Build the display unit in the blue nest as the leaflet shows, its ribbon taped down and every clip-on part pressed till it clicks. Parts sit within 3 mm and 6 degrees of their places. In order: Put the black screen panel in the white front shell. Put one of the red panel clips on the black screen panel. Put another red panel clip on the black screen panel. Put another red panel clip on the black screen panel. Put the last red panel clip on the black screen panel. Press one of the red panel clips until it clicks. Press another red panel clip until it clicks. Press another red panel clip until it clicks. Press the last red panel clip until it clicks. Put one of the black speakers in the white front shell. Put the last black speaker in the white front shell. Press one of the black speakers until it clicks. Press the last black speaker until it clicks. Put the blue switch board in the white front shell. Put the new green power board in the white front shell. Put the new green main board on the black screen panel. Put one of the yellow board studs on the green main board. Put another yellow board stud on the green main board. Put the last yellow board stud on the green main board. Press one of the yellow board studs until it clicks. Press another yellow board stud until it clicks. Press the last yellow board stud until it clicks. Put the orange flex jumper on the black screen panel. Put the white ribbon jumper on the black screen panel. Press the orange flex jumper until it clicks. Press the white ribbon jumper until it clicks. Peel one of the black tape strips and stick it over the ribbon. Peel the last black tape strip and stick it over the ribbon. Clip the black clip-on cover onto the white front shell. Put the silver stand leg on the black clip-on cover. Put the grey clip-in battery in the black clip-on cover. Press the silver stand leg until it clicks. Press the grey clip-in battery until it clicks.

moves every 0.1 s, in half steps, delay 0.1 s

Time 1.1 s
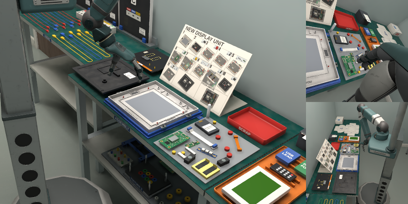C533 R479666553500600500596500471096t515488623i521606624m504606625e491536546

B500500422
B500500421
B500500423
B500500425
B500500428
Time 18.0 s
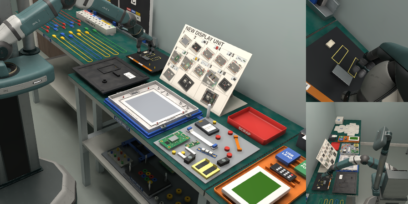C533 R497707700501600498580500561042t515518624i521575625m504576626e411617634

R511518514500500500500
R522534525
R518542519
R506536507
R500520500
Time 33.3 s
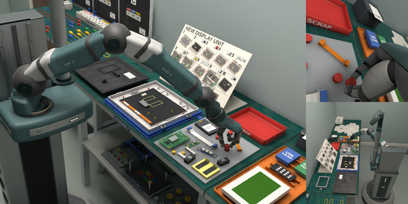C533 R575713523500600500600500497007t515531624i516561626m506544570e472610524

R439496605500482500500
R438498608499482502500
R437500610501480503500
R437500610500480500500
R437500610500480500500
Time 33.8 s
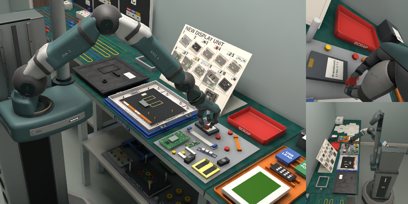C533 R558712552500600500599500515007t515531624i516561626m506544568e464601536

R438500608502480501500
R439500605501480503500
R447500591499482502500
R460498570500486500500
R475500544500492500500
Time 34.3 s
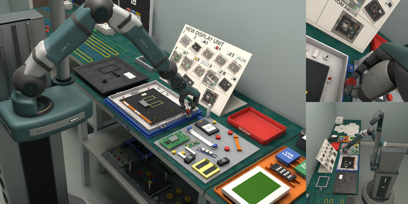C533 R543712578500600500595500532007t515531624i516561626m506544568e458597545

R489500521
hold
R499500502500500500500t501505499
hold
R500506500
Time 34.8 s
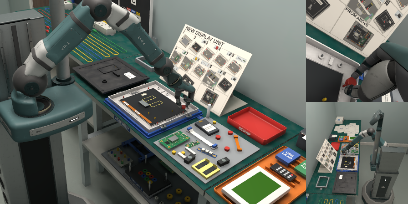C533 R541712582500600500594500535007t515531624i516561626m506544568e457597546

R500518500
R501526503
R501528503
R500522500
hold
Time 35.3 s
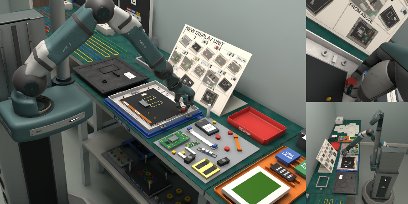C533 R541717582500600500594500535007t515530624i516561626m506544568e460600548

R500502500
hold
hold
R500500500t501503499i500497499
Rt500501500i500501500
R500498500t500498500i500502500
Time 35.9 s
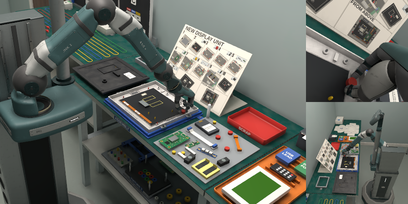C533 R541718582500600500594500535007t515530624i516561626m506544568e460600548

Rt500496500i500504500
Rt500491500i499511499m500500502
R500496500i499509499m500499503
R500482500t500497500i499505499m500499504
R503470493500502500500
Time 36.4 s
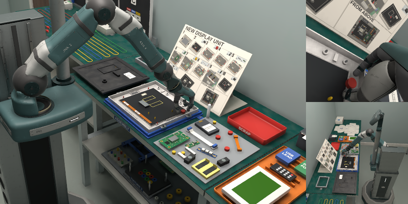C533 R541717582500600500594500535020t515522625i515571625m506543571e460600548

R522470462500508500500i500499500m500500502
R547480429500516500500t500501500m500501502
R567490402502522501500
R573496385502526501500i500499500
R576500378502526501500
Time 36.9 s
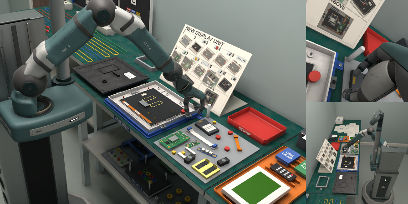C533 R555712562499600501598500519019t515523624i515571625m507544574e463600539

R575502382501524498500
R559508405501518498500
R541510433500512500500
R520508463500506500500
hold
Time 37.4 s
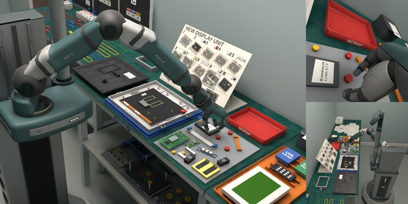C533 R568713541499600502600501504018t515523624i515570625m507544574e470607530

R500500496
hold
hold
hold
R521518507496494498500
R538534512494490500500
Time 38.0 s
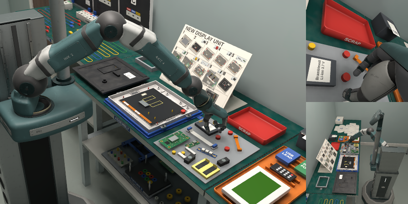C533 R569714541500600501600500505018t515523624i515570625m507544574e471609530

R528540510496492500500
R509530504
R499516502
hold
R498502499
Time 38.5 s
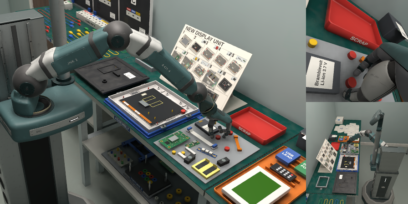C533 R574721542500600499600500509018t515523624i515570625m507544574e475616531

hold
Rt500505500i500495500
hold
Rt500505500
Rt500505500i500494500
Rt500505500i501494500
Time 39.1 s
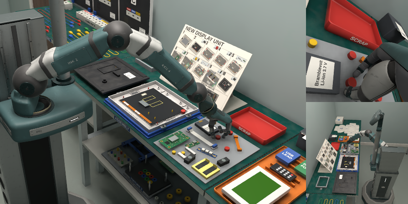C533 R574721542500600499600500509012t515529625i515567626m507544574e475616531

Ri501493500
Rt500505500i501492500
Rt500503500i501491499
Rt500503499i501493498
Rt500504498m500500497
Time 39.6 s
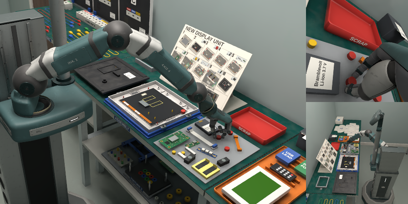C533 R574721542501600499600500509007t515532625i515563627m507544574e475616531

R497500501
R497486501m500500497
R497470503t501504499m500500497
R484460517500496500500
R467462538500492500500
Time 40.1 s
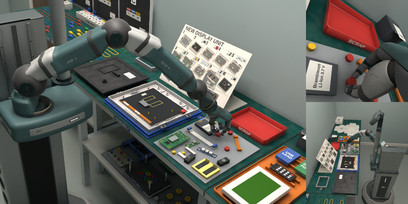C533 R572716544500600499599500511007t515531624i515562626m507544569e472612532

R446472567500488500500
R431486588500484500500
R421494602500480500500
R417498606500480500500
R417500606501478503500
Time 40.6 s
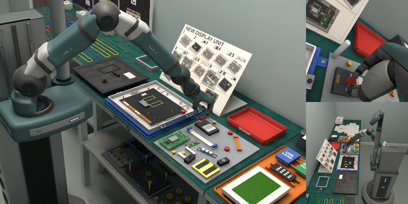C533 R556712564501600498597499524007t515531624i515562626m507544569e465602539

R416502608499478502500
R416500608500476500500
R416500608500476500500
R414500609501476503500
R416500610502476501500
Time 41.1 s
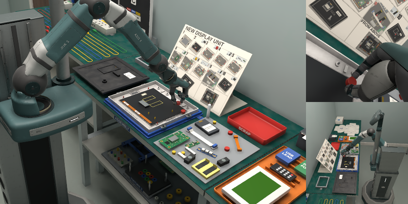C533 R531712595501600499588500547007t515531624i515562626m507544569e453595552

R416500610500474500500
R414500609499474502500
R417500606500476500500
R422500600502476501500
R436500582500482500500
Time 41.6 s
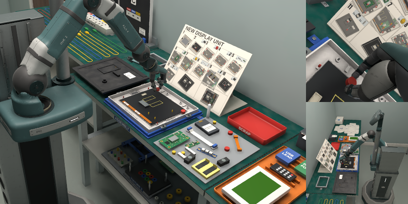C533 R510712623501600499575500567007t515531624i515562626m507544569e445595563

R452498558500486500500
R473500530
R489500511
R497500503502500501500
R499500502
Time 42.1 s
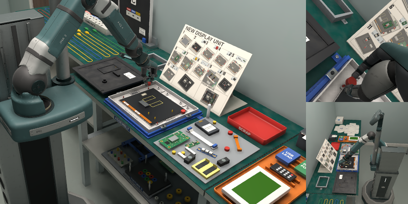C533 R504712631501600499570500571007t515531624i515562626m507544569e442595566

R499502502
R500512500
R500524500
R500528500
R500526500
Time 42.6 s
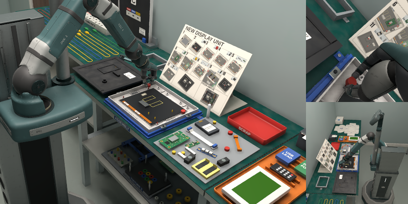C533 R503716631501600499570500571007t515531624i515562626m507544569e444597568

R499516497
R500506500500500500500
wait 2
R500500500t501504499i500498499m500500499
R500498500t500501500i500499500m500500499
Rt500499500i500501500m500500501
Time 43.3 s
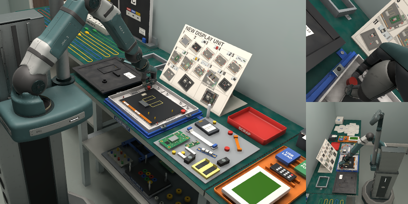C533 R503718631501600499570500571007t515531624i515562626m507544569e445598569

Rt500497500i500503500m500500501
R500498500t500495500i500505500
R500496500t501492500i500508500m500500502
R500482500t500495500i499506500m500499503
R502470494500502500500m500499503
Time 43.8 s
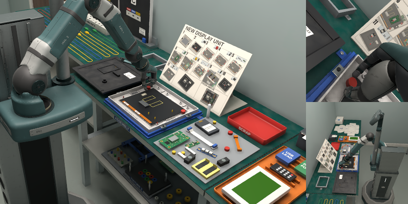C533 R503717631501600499570500571017t515525625i516568626m507544570e444597568

R520470467500506500500m499500502
R541480437498512499500i500499500m499500502
R557488413498516499500
R567494400498520499500i500499500
R571498391497522497500
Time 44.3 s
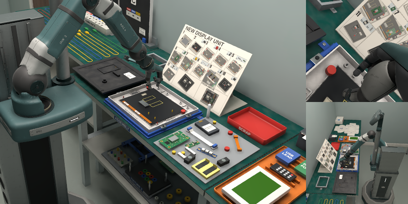C533 R513712617502600498577500564018t515523624i515570626m506543574e446593559

R574500388497522497500
R574500388496522498500
R573500387496520498500
R575500386496520498500
R575500386496520498500
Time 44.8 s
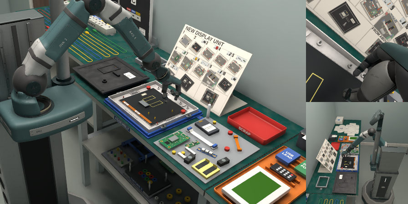C533 R532712587502600495588500547018t515523624i515570626m506543574e454594548

R573500385496520498500
R573500385497520497500
R573500385497520497500
R573500387496518498500
R573500387496518498500
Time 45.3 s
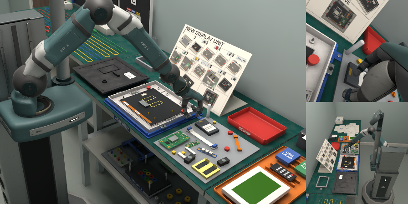C533 R552712557502600492596500529018t515523624i515570626m506543574e462599536

R571500386496516498500
R569500390496514498500
R565500399496514498500
R551506419498510499500
R534510443498506499500
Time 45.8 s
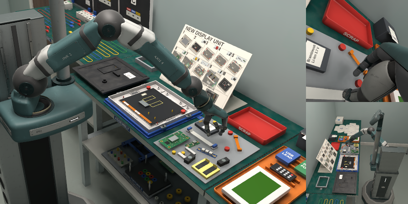C533 R571712529501599489599500515018t515523624i515570626m506543574e471609525

R517508470
hold
hold
hold
R521518502
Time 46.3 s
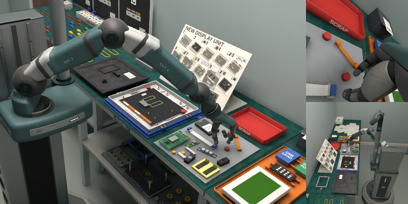C533 R574713524501599488599500513018t515523624i515570626m506543574e472611524

R539534505
R530540506
R510530502
R500514500
hold
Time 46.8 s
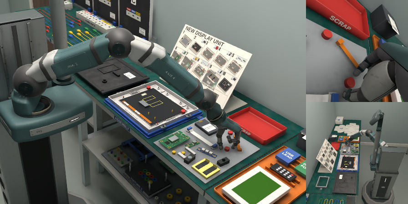C533 R579721524501599488599500514018t515523624i515570626m506543574e477620524

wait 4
R500500500
hold
Ri500500499
hold
Rt500505500i500495500
Ri500497501
Rt500506500i500497501
Rt500505500i500494500
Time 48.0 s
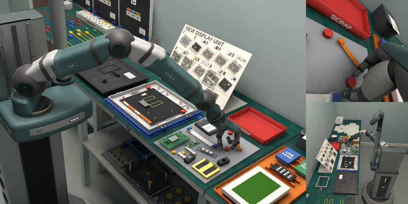C533 R580721525501599488599500514013t515527625i515567626m506543574e477620524

Rt500505500i500493500
Rt500504500i501492499
Rt500505500i501492499
Rt500503499i501494498
R500498500t501504498m500500498
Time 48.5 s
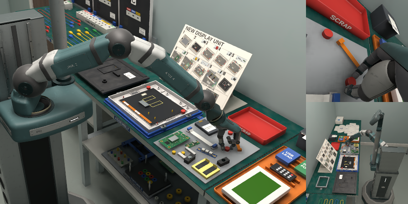C533 R580721525502599488599500514007t515531625i515562626m506543574e477619524

R500486500m500500497
R495468502
R475460513500498500500m500500497
R450462527500496500500
R417474544500492500500
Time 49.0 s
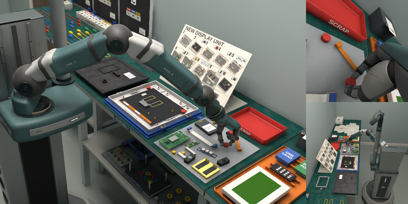C533 R576715527502599489599500515007t515530624i516561625m506543570e472611526

R390486556500490500500m500500498
R378494564500488500500
R375498567499486502500
R374502569499484502500
R372502568499484502500
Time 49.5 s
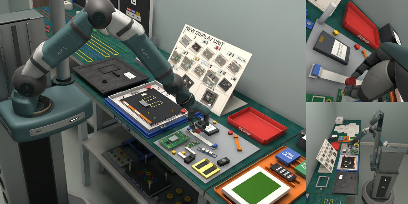C533 R545712542504599488597499526007t515530624i516561625m506544568e456593532

R375500567501482503500
R382500566501482503500
R405502556501484503500
R431502541501488503500
R464502524
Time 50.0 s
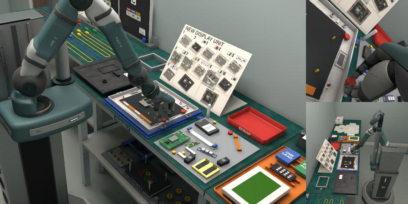C533 R516712558505599489592500540007t515530624i516561625m506544568e443584537

R487500510500498500500
hold
hold
hold
hold
R499512502
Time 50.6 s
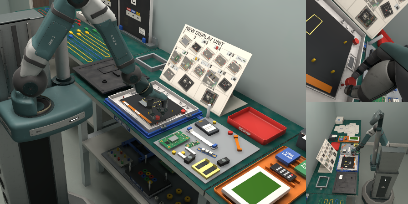C533 R513712560505599489591500542007t515530624i516561625m506544568e442584537

R499524502
R502528501500500500500
R500526500
R500516500
hold
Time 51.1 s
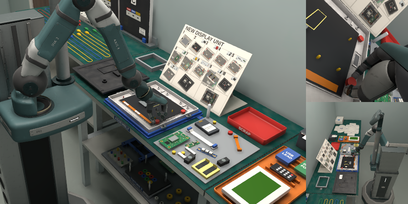C533 R513718560505599490591500542007t515531624i516561625m506544568e447587539

hold
Rt501503500i500498500
R500498500t500501500i500499500
Rt500499500i500501500
Rt500497500i500503500
Rt500495500i500505500
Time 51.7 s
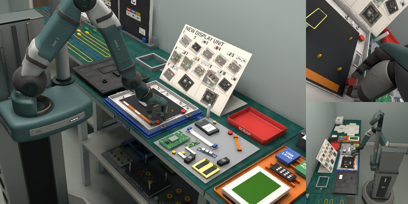C533 R513718560505599490591500542009t515529624i516562626m506544568e447587539

R498496499t501493500i500508500m500500502
R498482499t500496500i499506500m500499503
R505470498m500499504
R537472494502508501500
R574482488506516502500m500500502
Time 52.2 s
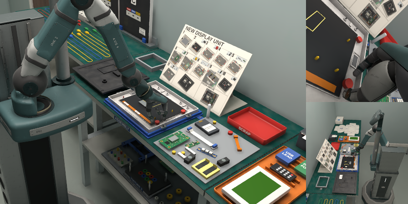C533 R514714560505599490591500541018t515523624i515570626m506542572e445585538

R602492484507520503500m500501502
R619496480510524502500
R625498476510524502500
R627498475510524502500
R627498475511522500500
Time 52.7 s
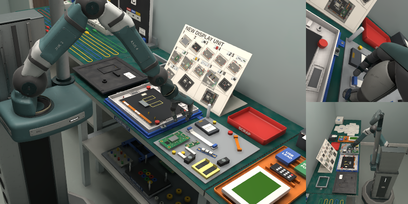C533 R544712555500600497598500522018t515523624i515570626m506543574e459596536

R627500477509522499500
R623502475509520499500
R613502478509518499500
R587506482507514499500
R559510488505510498500
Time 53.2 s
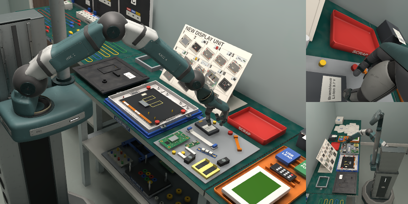C533 R576712550499600506600501503018t515523624i515570626m506543574e474615533

R531508493
hold
R501500498
hold
R504504500
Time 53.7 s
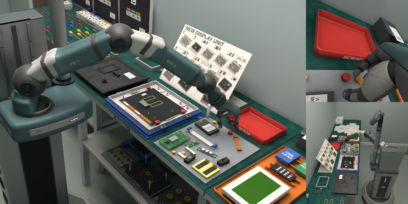C533 R582713549500600507600500500018t515523624i515570626m506543574e476619533

R521518507
R537534511
R528538510
R509530504
R500514500
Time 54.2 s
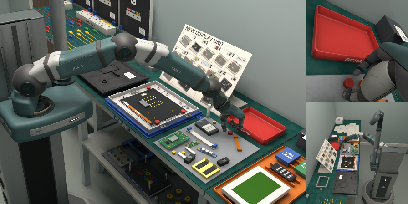C533 R588720550499600508600501500018t515523624i515570626m506543574e481629534

hold
hold
hold
Rt500505500i500494500
R500500500500500500500
Rt500505500i500493500
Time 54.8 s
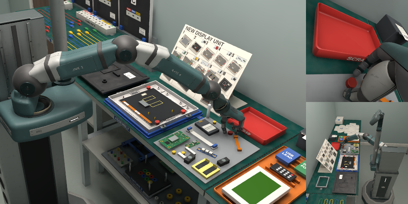C533 R588721550500600508600500500014t515526624i515567626m506543574e481629534

R498502499t500504500i501493500
Rt500504500i501493500
Rt500504500i501492499
Rt500504500i501491499
Ri501493498
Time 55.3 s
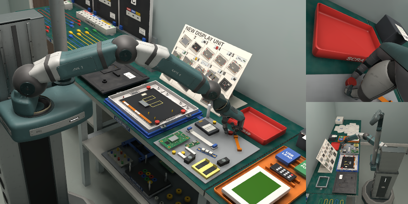C533 R588721550500600508600500500007t515530625i515562626m506543574e481629534

R498494499t501504499m500500497
R498478499
R489464506500498500500m500500497
R467460517500496500500m500500497
R439466531500494500500
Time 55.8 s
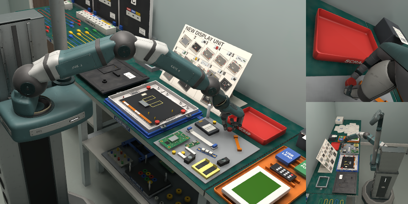C533 R584715552500600508600500502007t515529625i516560626m506544570e478622535

R411478548500490500500
R395490556500488500500
R386498561499488502500
R383500562499486502500
R381500563499484502500
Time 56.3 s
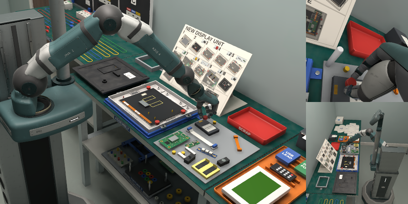C533 R556712566500600507599499513007t515529625i516560626m506544569e464602540

R380500565499484502500
R382500566501482503500
R382500566499482502500
R382500566499480502500
R381500568500478500500
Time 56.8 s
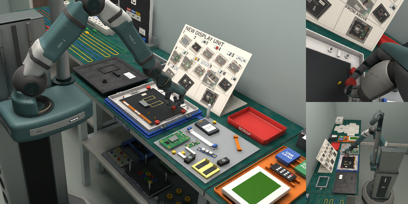C533 R524712583498600507595500530007t515529625i516560626m506544569e449590546

R381502568500476500500
R381502568501476503500
R378500569501474503500
R381500568499472502500
R386500566499472502500
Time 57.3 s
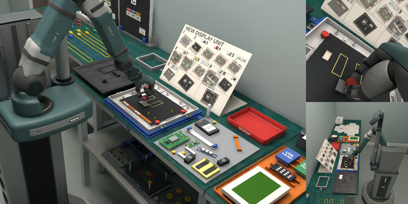C533 R493712599497600506586500552007t515529625i516560626m506544569e436584551

R400500558501476503500
R420500547502480501500
R448500531502486501500
R476500516
hold
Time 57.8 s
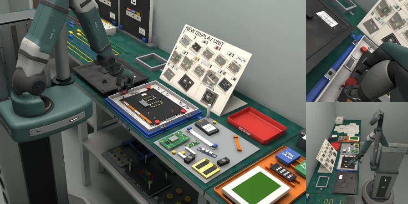C533 R476712608496600506577500564007t515529625i516560626m506544569e429582554

hold
hold
hold
R499512502
R499524502
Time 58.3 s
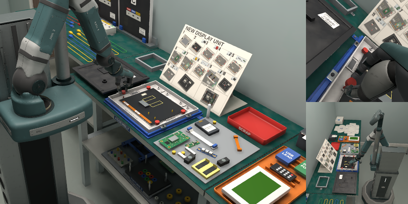C533 R475712609495600506577500564007t515529625i516560626m506544569e429582555

R502530501
R500528500
R500516500
R500506500
hold
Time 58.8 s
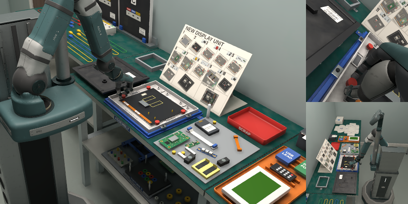C533 R475718609495600506577500564007t515529625i516559626m506544569e433586559

hold
R500500500t500502499i500498499
Rt500499500i500499500
Rt500498500i500502500
R500498500t500496500i500504500
Rt500490500i499513500m500500501
R500496500t500480499i499524499m500500502
